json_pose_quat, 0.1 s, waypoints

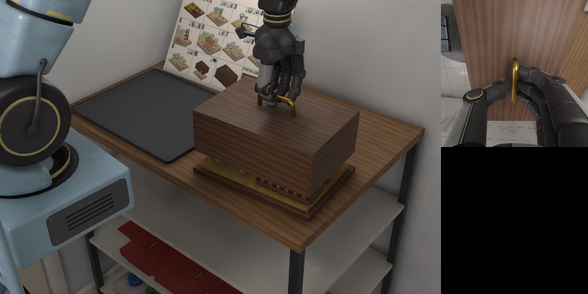R 654 5 218, 2 1 -100, 99 17 2, 4, tips 0 -15 175, 30 12 178, 0 13 177, -30 13 178. Base. Camera -198 -745 838, 56 62 -56, 73 -68 -3
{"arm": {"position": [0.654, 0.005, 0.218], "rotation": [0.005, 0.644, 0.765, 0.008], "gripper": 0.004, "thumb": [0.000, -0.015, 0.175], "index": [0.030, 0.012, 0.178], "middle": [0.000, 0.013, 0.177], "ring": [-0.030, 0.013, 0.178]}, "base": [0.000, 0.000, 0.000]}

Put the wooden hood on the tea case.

{"arm": {"position": [0.654, 0.005, 0.193], "rotation": [0.007, 0.644, 0.765, 0.009], "gripper": 0.000, "thumb": [0.000, 0.006, 0.165], "index": [0.030, -0.001, 0.173], "middle": [0.000, 0.002, 0.173], "ring": [-0.030, -0.001, 0.172]}, "base": [0.001, 0.000, 0.000]}
